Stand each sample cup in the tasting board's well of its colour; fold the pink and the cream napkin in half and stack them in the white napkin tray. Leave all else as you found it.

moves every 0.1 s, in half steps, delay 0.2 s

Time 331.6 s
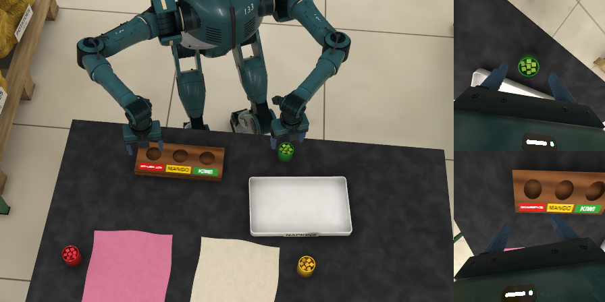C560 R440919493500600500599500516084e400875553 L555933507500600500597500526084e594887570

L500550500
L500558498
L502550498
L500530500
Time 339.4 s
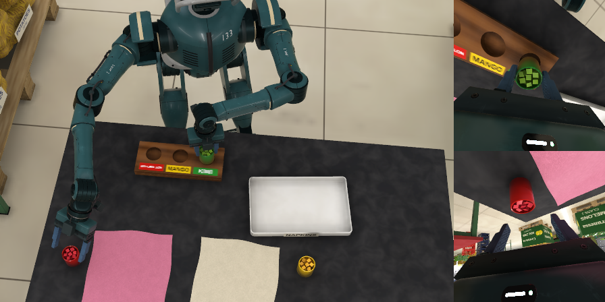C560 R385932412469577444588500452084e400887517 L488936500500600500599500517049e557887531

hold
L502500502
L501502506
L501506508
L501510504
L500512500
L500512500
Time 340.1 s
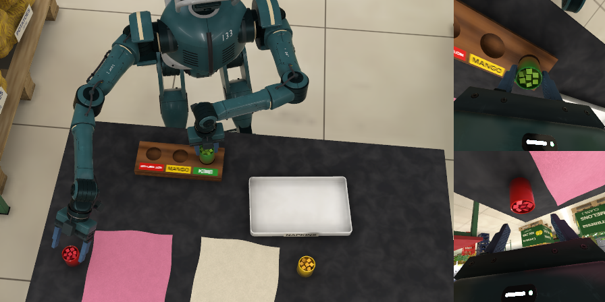C560 R385932412469577444588500452084e400887517 L489937501500600500599500517049e558887531

L500510500
L500510500
L500510500
L500512500
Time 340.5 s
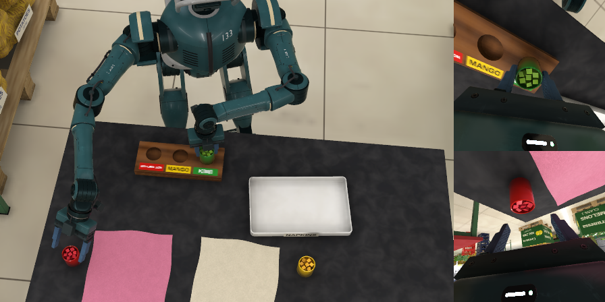C560 R385932412469577444588500452084e400887517 L489940501500600500599500517049e558888531

L500512500500500500519
hold
hold
hold
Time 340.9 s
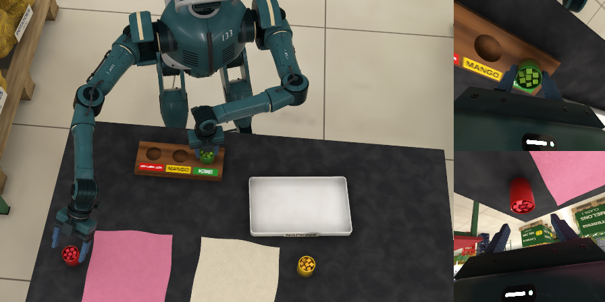C560 R385932412469577444588500452084e400887517 L489942501500600500599500517054e558890531

hold
hold
R498512510 L500472500
R497528520500500500482 L504442499500500500516
R497540518 L526426492496496497500
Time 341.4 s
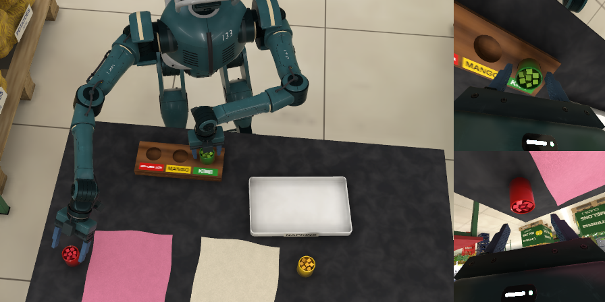C560 R385932412469577444588500452084e400887517 L489942501500600500599500517068e558890531

R499548508 L554430483495492495500
R502546502 L584456472491490494500
R500534500500500500477 L601484467489488494500
R500518500 L610498464487486492500
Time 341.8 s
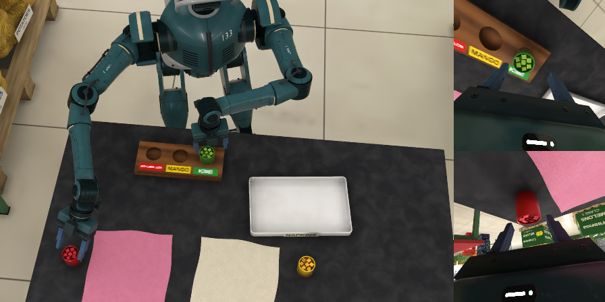C560 R385939415469577444588500452066e395889519 L494929500501600498598499519084e561883533

L610500464487486492500
L610500463487486492500
L610500463487486492500
R500500500500500500493 L610500464487486492500
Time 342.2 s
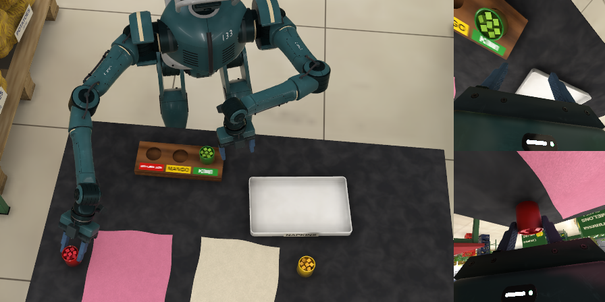C560 R385944415469576444588500452049e395891519 L517927492507599489596496529084e576882538

R500500500500500500504 L610500464487486492500
L610500464487486492500
L610498464487486494500
L612498465487486494500
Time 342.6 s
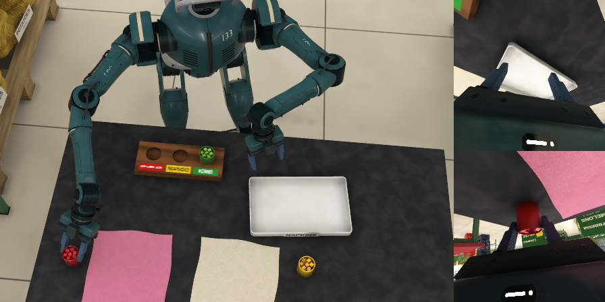C560 R385944415469576443588500452048e395891519 L540927484514597481592494539084e588882545

L612500465487486492500
L610500464487486492500
L610498464487486492500e522500522
L612498465487484492500e519500520
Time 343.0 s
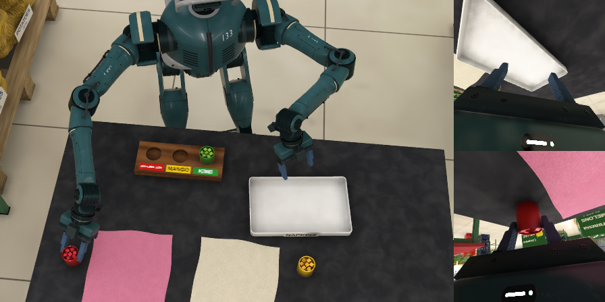C560 R385944415469576444588500452049e395891519 L564926476521594474587494549084e597884551

L610498464487484492500e514502515
L608500464487486492500
L610498464485486491500
L609498466487486494500
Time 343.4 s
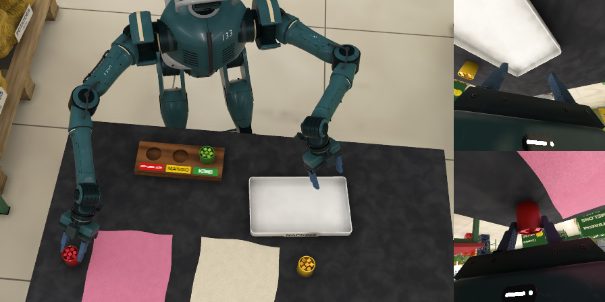C560 R385944415469576444588500452049e395891519 L588926469530590468581494559084e601884555

L612498465487486494500
L610498464485486491500
L610498464485486491500
L608498464487486492500
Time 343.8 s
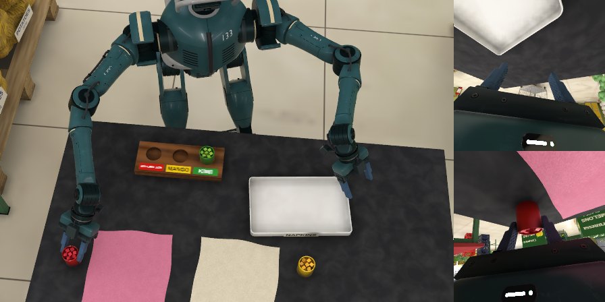C560 R385944415469576444588500452049e395891519 L612926461538585464574496567084e601886555

L602498465487488492500
L584498470489490494500
L559498478490492496500
L529500487494496497500
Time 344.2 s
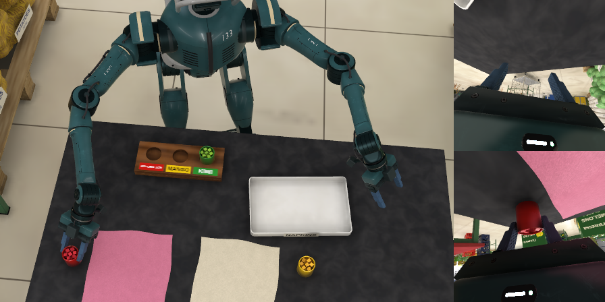C560 R385944415469577444588500452049e395891519 L635926454547579460567498575084e595888549

hold
hold
hold
hold
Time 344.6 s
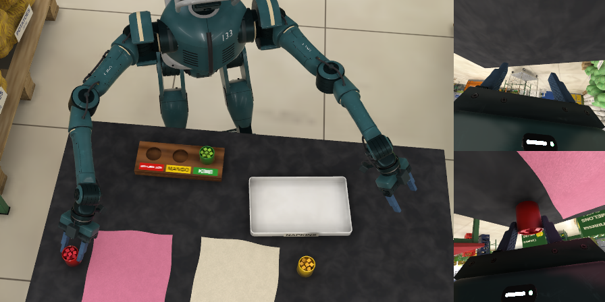C560 R385944415469577444588500452049e395891519 L643925451550577459564500577084e588890543

R500470500
R500440500 L500500500
R507410505
R518402515500498500500
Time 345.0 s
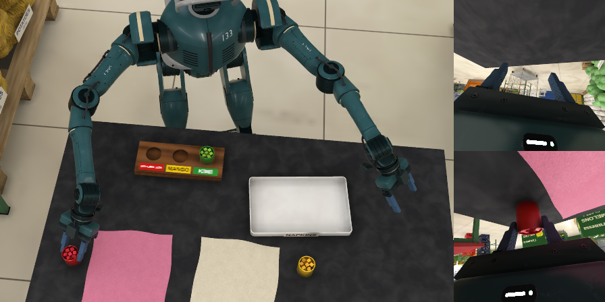C560 R385942415469577444588500452049e395890519 L643925451550576459564500577084e588890543

R545422534500492500500
R570454555500484500500
R584482566500480500500
R589496569502480500500
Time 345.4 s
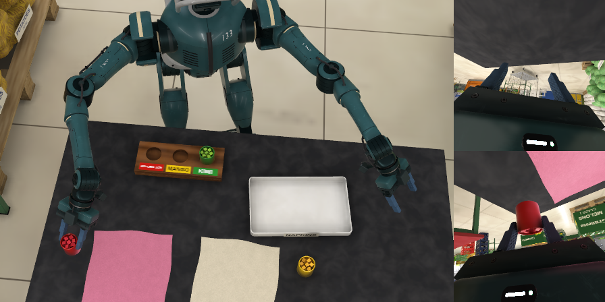C560 R390924418471577443589500454049e392881523 L643925451550576459564500577084e588890543

R593504569502480500500e475484526
R593502569500480498500e480484523
R593502571500480498500
R593502571502480500500
